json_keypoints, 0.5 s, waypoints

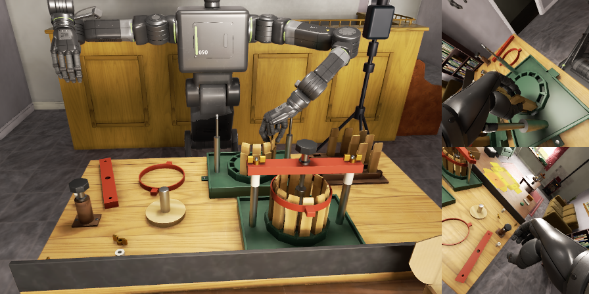R 412 -436 377, 0 0 -100, 97 25 0, 30, tips 15 24 124, 21 69 125, 4 69 125, -12 70 122, -28 72 109. L 424 184 149, 1 -2 -100, 8 100 -2, 17, tips 15 -30 124, 23 -62 125, 6 -62 126, -10 -42 57, -22 -41 52. Base. Camera 1473 -76 674, -88 7 -46, 7 100 0
{"right": {"points": [412.1, -435.9, 496.5, 387.9, -442.0, 376.5, 435.9, -429.6, 376.5], "thumb": [15.0, 24.5, 124.1], "index": [21.0, 69.3, 125.4], "middle": [4.1, 69.0, 125.4], "ring": [-12.4, 70.1, 121.7], "little": [-27.6, 72.0, 109.0]}, "left": {"points": [423.1, 186.1, 268.5, 425.3, 202.2, 148.2, 422.4, 164.9, 148.9], "thumb": [14.5, -29.9, 124.3], "index": [23.4, -62.4, 125.4], "middle": [6.2, -62.2, 125.9], "ring": [-10.1, -41.9, 56.7], "little": [-22.1, -40.9, 51.6]}, "base": [0.0, 0.0, 0.000]}

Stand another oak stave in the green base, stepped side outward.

{"right": {"points": [412.0, -435.4, 496.7, 387.5, -441.6, 376.7, 436.5, -429.0, 376.7], "thumb": [15.0, 24.5, 124.5], "index": [21.0, 68.8, 125.7], "middle": [4.1, 69.1, 125.4], "little": [-27.5, 72.2, 109.0]}, "left": {"points": [422.6, 185.9, 289.7, 424.9, 203.5, 169.3, 421.8, 163.2, 170.1], "thumb": [14.6, -28.4, 124.3], "index": [23.4, -63.5, 125.5], "middle": [6.2, -64.3, 125.2], "ring": [-10.0, -40.8, 62.6], "little": [-20.5, -38.6, 58.0]}, "base": [0.1, 0.2, 0.000]}
